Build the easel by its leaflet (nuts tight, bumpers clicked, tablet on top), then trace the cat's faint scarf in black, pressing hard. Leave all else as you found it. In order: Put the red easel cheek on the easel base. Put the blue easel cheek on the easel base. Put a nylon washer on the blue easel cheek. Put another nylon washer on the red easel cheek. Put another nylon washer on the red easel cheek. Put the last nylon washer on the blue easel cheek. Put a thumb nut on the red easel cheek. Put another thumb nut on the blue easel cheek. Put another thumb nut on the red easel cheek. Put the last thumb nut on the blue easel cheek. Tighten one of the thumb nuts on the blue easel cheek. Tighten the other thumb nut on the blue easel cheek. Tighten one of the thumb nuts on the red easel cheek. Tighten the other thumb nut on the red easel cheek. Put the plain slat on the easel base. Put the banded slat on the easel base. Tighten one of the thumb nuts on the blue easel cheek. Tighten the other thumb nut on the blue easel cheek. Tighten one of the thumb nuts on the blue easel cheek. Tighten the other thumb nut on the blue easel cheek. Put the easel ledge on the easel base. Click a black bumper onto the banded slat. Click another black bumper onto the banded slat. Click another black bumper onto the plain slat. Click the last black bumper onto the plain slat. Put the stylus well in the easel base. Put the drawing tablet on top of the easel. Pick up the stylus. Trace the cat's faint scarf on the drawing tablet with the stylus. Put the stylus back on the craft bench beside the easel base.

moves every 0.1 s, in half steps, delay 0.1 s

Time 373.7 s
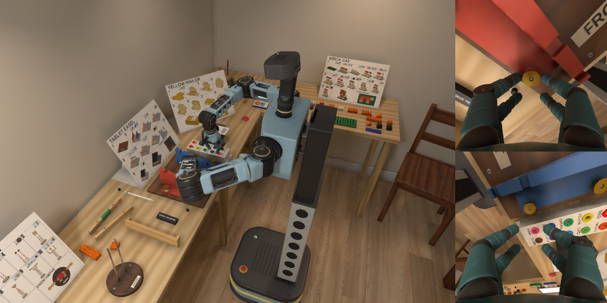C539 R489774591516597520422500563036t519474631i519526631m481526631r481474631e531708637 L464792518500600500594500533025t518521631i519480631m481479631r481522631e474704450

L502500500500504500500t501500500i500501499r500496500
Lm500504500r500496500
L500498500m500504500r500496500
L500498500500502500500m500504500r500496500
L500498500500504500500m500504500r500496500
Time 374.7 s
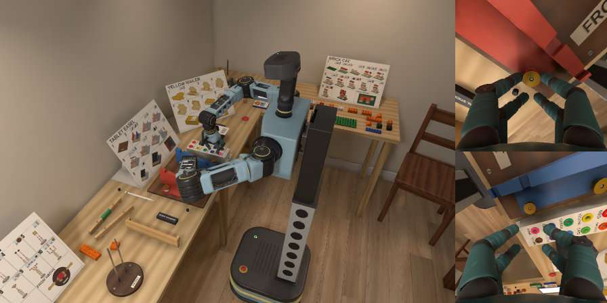C539 R489774591516597520422500563036t519474631i519526631m481526631r481474631e531708637 L464792518500600500596500529026t519521631i519479632m481490631r481511631e474704450

L496500498500532500500m500504500r500496500e498494504
L494498497500542500500m500499500r500496500
L494498499500546500500r500496500
L494498499500546500500t499488496i500517494m500516492r500485492
L494500499500546500500t499476489i500533484m500532479r500471480
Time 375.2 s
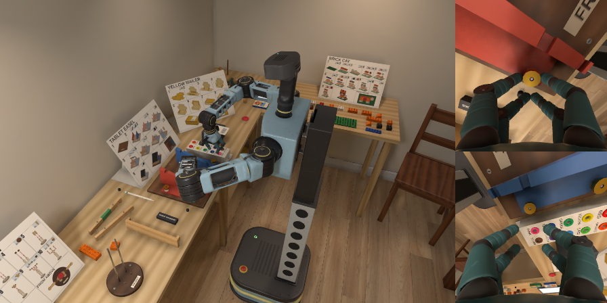C539 R489774591516597520422500563036t519474631i519526631m481526631r481474631e531708637 L463792518500600500600500504025t519521631i519480631m481491631r481506631e474703451

L494498499500546500500t500470483i500541473m500540467r500464468
L494498501500546500500t500471484
L494498501500546500500i500540473e497494506
L494498503502548500500
L494498501500548500500
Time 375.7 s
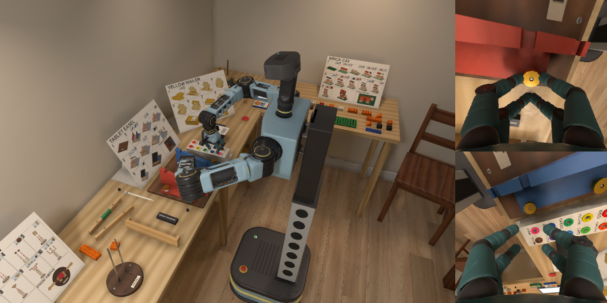C539 R489774591516597520422500563036t519474631i519526631m481526631r481474631e531707637 L462793519500600500596500471019t520518630i519483630m481494630r481504629e473703452

L492498499500548500500
L492498497500548500500
L492498497500548500500
L490498497500546500500e495492510
L488498495500546500500
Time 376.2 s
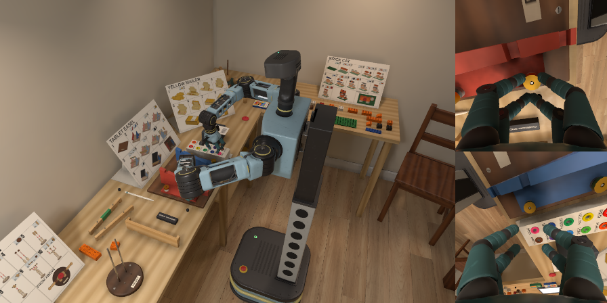C539 R490774592516597519422500563036t519474631i519526631m481526631r481474631e531708637 L461793521500600500580500440015t520516629i519485629m481494630r481504629e472703453

L486496495500546502500
L487496493500544502500
L487498491500532502500
L485498488i500534476
hold
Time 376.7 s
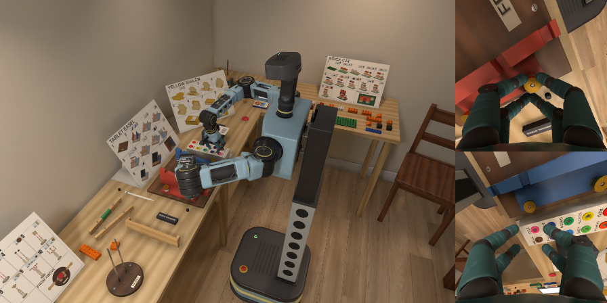C539 R490773592516597519422500563036t519474631i519526631m481526631r481474631e531708637 L461793522500600500559500419009t521513628i519488628m481494630r481504629e472702454

hold
hold
hold
L498500496500500500500
hold
Lt498478488
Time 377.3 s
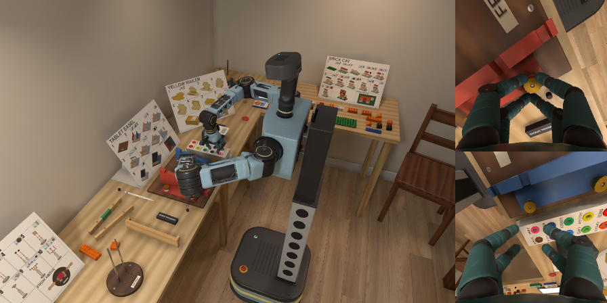C539 R490774591516597519422500563036t519474631i519526631m481526631r481474631e531708636 L462793523500600501557500418003t521510627i519491627m481494630r481504629e472702455

Lt498486493i500527481m500540467r500463469
Li500528480m500541466r500462468
L489500485t499490495i500527480m500540467r500463469
L484500482t499500500i500517489m500526481r500476482
L478498478498494502500t499516506i500495500m500498497r500503497
